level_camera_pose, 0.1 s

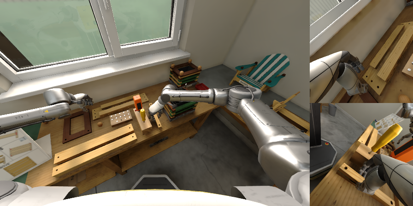R 12 638 413, 10 99 3, -92 10 -38, 19, tips 16 33 134, 25 69 136, 6 68 135, -11 67 132. L -459 561 452, 1 100 -1, 4 -1 -100, 44, tips 14 -21 134, 25 -80 135, 6 -81 136, -11 -82 131. Base. Head 0 49. Camera 674, 0 75 66, 100 0 0
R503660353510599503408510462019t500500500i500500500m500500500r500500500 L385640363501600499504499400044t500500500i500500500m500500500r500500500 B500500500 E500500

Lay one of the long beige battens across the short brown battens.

R503659353510599503408510462004t503530488i498483494m499492497r500494498 L385640363501600499504499400043r500499500 E499500
